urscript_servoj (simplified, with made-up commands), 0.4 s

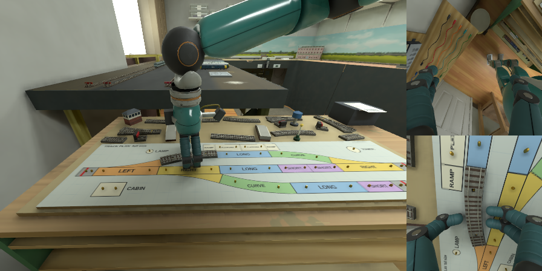R joints 75 67 -81 113 74 -72 -84, 420 -241 19, 6 -4 -100, -86 51 -7, 36, tips 0 -27 129, 12 27 130, -12 26 130. L joints 99 116 -60 127 122 -102 124, 272 377 342, 0 0 -100, -9 -100 0, 126, tips 0 75 145, 12 -74 147, -12 -74 147. Torso joints 473. Base. Head -43 30. Camera 174 -62 253, 64 -59 -49, -68 -73 0
right: servoj([1.3046, 1.1697, -1.4144, 1.9745, 1.2862, -1.2495, -1.4583])
right: rq_move(181)
right: set_thumb([0.000, -0.027, 0.129])
right: set_index([0.012, 0.027, 0.130])
right: set_middle([-0.012, 0.026, 0.130])
left: servoj([1.7237, 2.0197, -1.0472, 2.2140, 2.1377, -1.7779, 2.1675])
left: rq_move(0)
left: set_thumb([0.000, 0.075, 0.145])
left: set_index([0.012, -0.074, 0.147])
left: set_middle([-0.012, -0.074, 0.147])
set_torso([0.473])
set_base([0.000, 0.000, 0.0000])
set_head([-0.7517, 0.5163])

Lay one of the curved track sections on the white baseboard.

right: servoj([1.3205, 1.2394, -1.3871, 1.9999, 1.3478, -1.2675, -1.4756])
right: rq_move(182)
right: set_index([0.012, 0.025, 0.131])
right: set_middle([-0.012, 0.026, 0.131])
left: servoj([1.7242, 2.0195, -1.0464, 2.2148, 2.1383, -1.7784, 2.1689])
set_base([0.000, 0.000, -0.0003])
set_head([-0.7488, 0.5149])
